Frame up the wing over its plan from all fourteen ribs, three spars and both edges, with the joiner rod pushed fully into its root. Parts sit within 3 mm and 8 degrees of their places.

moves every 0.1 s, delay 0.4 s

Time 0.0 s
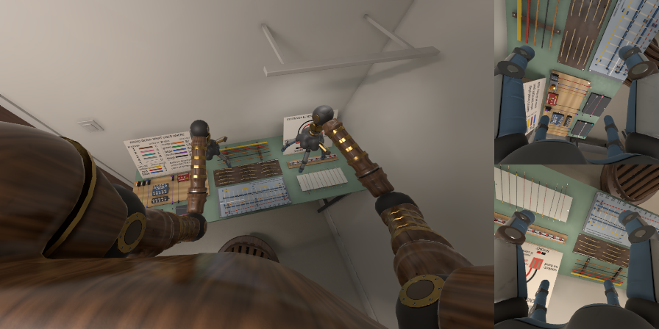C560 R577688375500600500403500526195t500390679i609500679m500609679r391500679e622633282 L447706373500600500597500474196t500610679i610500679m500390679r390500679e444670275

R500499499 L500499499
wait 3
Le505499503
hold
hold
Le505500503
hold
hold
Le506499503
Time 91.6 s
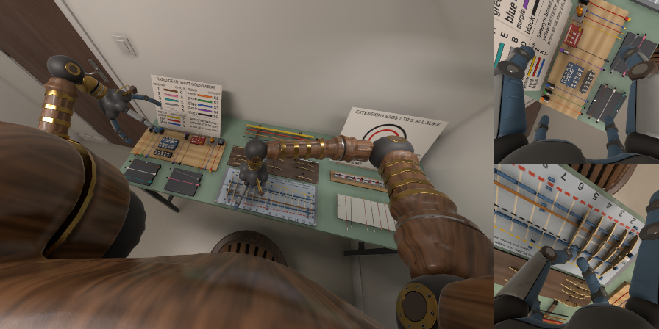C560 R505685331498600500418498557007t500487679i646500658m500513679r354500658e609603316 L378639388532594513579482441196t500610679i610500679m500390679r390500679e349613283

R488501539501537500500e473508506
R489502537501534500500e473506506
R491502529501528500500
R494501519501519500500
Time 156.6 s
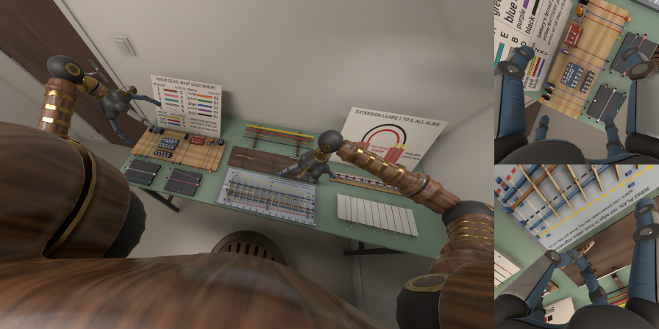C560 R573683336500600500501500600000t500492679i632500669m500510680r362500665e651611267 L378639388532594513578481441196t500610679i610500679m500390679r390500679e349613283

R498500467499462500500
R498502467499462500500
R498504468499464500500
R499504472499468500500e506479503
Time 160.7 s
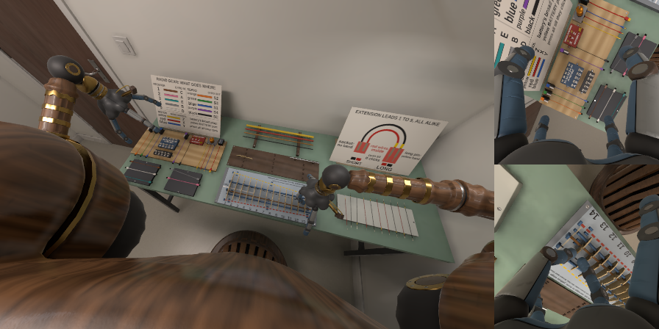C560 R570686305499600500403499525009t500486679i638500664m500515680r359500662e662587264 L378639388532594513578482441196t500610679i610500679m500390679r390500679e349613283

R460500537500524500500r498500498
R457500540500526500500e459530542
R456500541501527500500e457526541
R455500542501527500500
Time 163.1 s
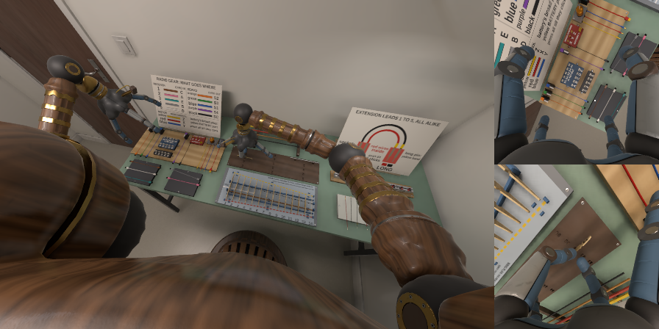C560 R496686375500600500524500597008t500486679i646500658m500514679r354500657e584615319 L378639388532594513578482441196t500610679i610500679m500390679r390500679e350613282

R500507498
R501505498
R501503499
hold
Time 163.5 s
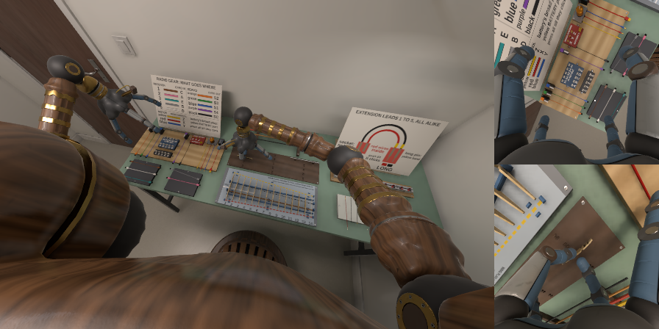C560 R496691375500600500524500597008t500486679i646500658m500514679r354500657e584617318 L378639388532594513579482441196t500610679i610500679m500390679r390500679e350613282

hold
hold
Rt500504500m500496500
hold
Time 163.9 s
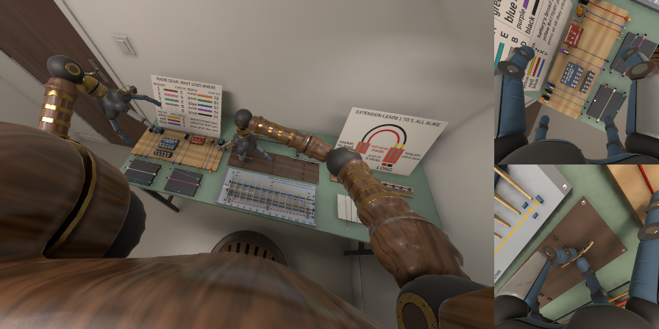C560 R496693375500600500524500597008t500486679i646500658m500514679r354500657e583618318 L378639388532594513579482441196t500610679i610500679m500390679r390500679e350613282

Rt500505500m500495500
Rt500505500m500495500
Rt500501500m500498499
Rt500502498i498500502m500495497r504500504
Ri495500504m500495496r507500506
Rt500505498i494500505m500493497r508500506
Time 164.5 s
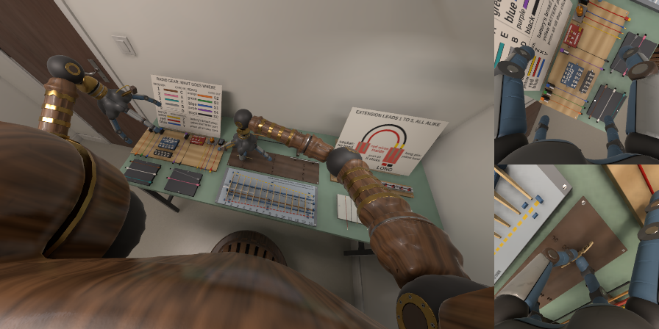C560 R496693375500600500524500597001t500490679i646500658m500511679r354500657e583618318 L378639388532594513578482441196t500610679i610500679m500390679r390500679e350613282

R501497498i495500504r505500504
R501492498i494500504r505500504
R501485499i494500504r506500504e500492505
R500479499i495500504r505500503e501488507
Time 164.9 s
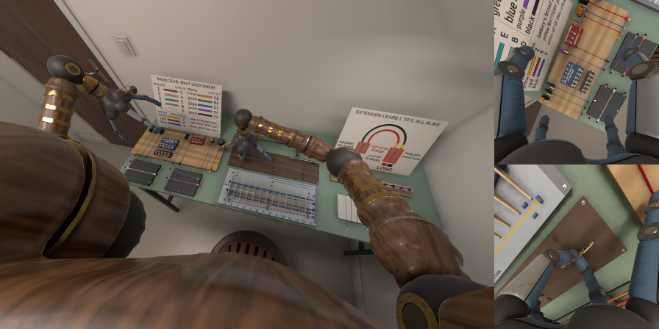C560 R496693375500600500524500597000t500490679i644500660m500510679r357500660e583618318 L378639388532594513578482441196t500610679i610500679m500390679r390500679e350613282

R502479497500499500500i496500503r503500502
R507483494500497500500
R515490487500492500500
R524496479500487500500r502500501
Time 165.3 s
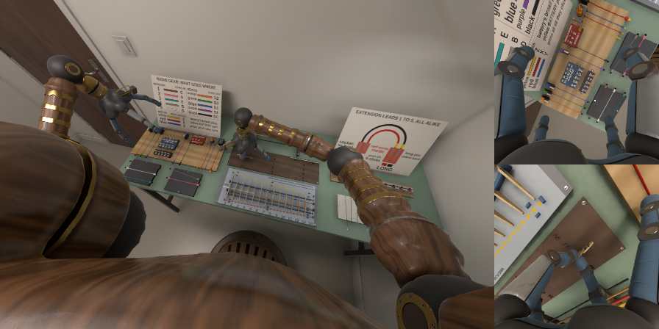C560 R496690375500600500524500597000t500491679i636500665m500510680r364500666e584617318 L378639388532594513578482441196t500610679i610500679m500390679r390500679e350613282

R533499470500483500500e536503485
R542499462499478500500e546501480
R548500458499475500500e551499476
R551500456499473500500e552496473
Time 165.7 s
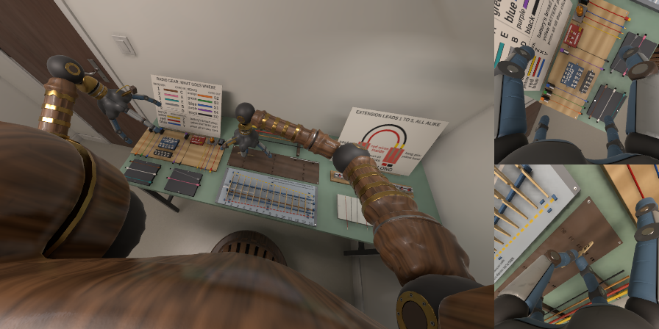C560 R499683372500600500518500598000t500491679i632500668m500510680r367500668e589615318 L378639388532594513578481441196t500610679i610500679m500390679r390500679e350613282

R551500455499473499500e552492470
R551500455499473499500e550488468
R551500455498473499500e549484467
R552500455498473499500e548480464
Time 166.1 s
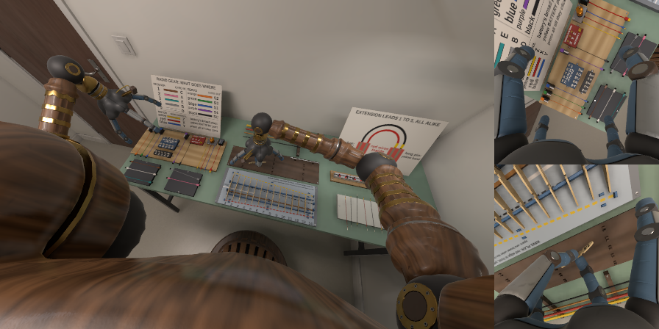C560 R516683357499600501486499599000t500491679i632500668m500510680r369500669e609616309 L378639388532594513578481441196t500610679i610500679m500390679r390500679e350613282

R552500455498472499500e547476462
R551500455499472499500e545472459
R551500456499473499500e542469457
R550501457498474499500e538466456
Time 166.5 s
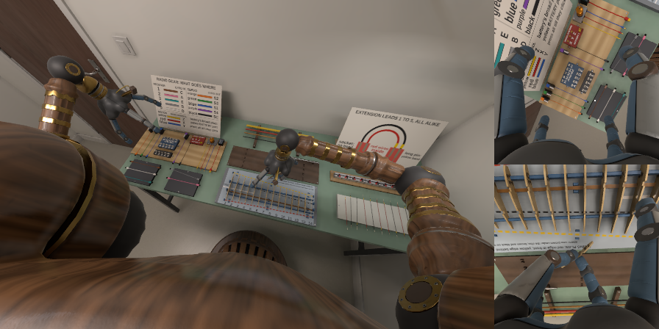C560 R537683338499600502447498585000t500491679i632500668m500510680r369500669e633611293 L378639388532594513578481441196t500610679i610500679m500390679r390500679e349613283

R545503460498477500500e532465458
R538504467499481500500e524469464
R528504476499486499500e516479474
R518503484499491499500e510486484
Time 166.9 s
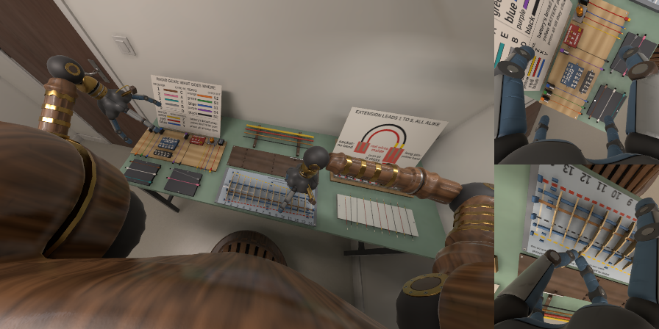C560 R559683319500600502417499556000t500491679i632500668m500510680r369500669e653599274 L378639388532594513578481441196t500610679i610500679m500390679r390500679e349613283

R510502491499495500500
hold
hold
hold
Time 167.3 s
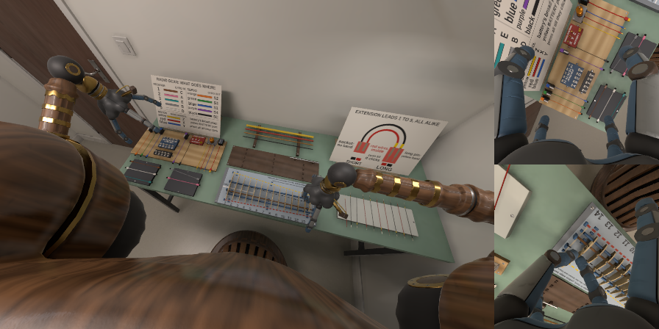C560 R575685305500600501404500529000t500491679i632500668m500510680r369500669e664587257 L378639388532594513578482441196t500610679i610500679m500390679r390500679e349613283

R501505499
R502510499
R502511499501500500500
R501509499
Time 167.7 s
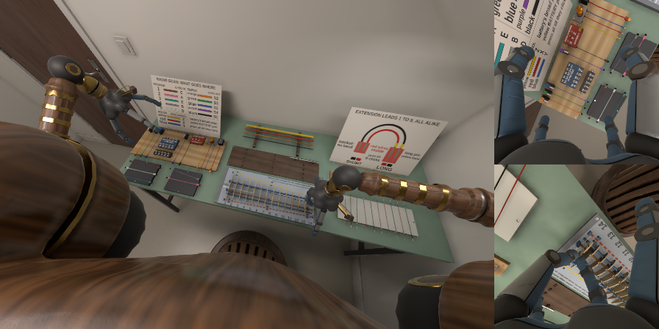C560 R577685303500600500403500524000t500491679i632500668m500510680r369500669e665585255 L378639388532594513578481441196t500610679i610500679m500390679r390500679e349613283

R500506498
R500505498
R501504499
R501504499
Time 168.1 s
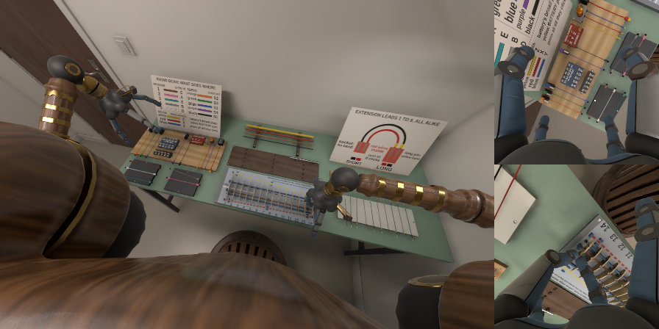C560 R578689303500600500403500524000t500491679i632500668m500510680r369500669e665587255 L378639388532594513579482441196t500610679i610500679m500390679r390500679e349613283

hold
hold
hold
Rt500503498m500495497
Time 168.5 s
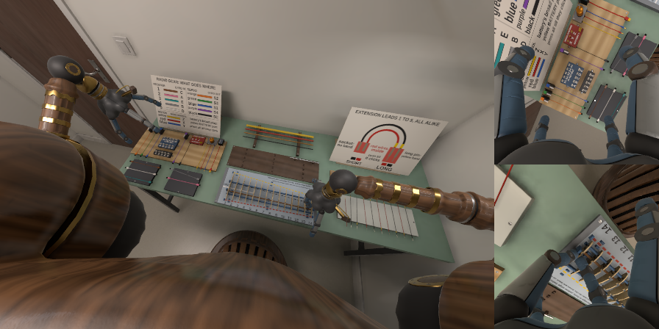C560 R578691302500600500403500524000t500491679i632500668m500510680r369500669e665588254 L378639388532594513578482441196t500610679i610500679m500390679r390500679e349613283

Rt500501499m500498499
Rt500499500m500501500
Rt500499500m500501500
Rt500498500m500502500
Rt500497500m500503500
Rt500494500i502500498m500506500r497500498
Ri508500494r491500494
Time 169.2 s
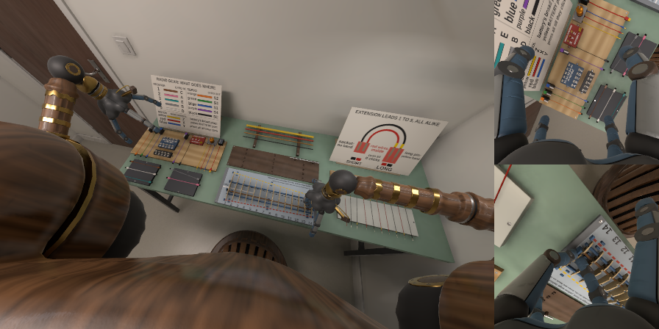C560 R578692302500600500403500524001t500490679i632500668m500511680r369500669e665589254 L378639388532594513578482441196t500610679i610500679m500390679r390500679e349613283

Ri511500492m500504499r489500492
Ri510500492m500501499r490500492
Ri507500495r493500494
R501496499
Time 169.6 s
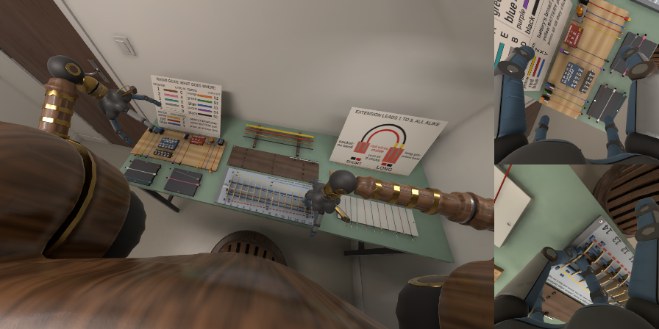C560 R578692302500600500403500524009t500486679i633500668m500514680r368500668e664589254 L378639388532594513578482441196t500610679i610500679m500390679r390500679e349613283

R501491499i503500498r497500498
R501486499
R500483500500501501500t500500499
R498485504500502501500
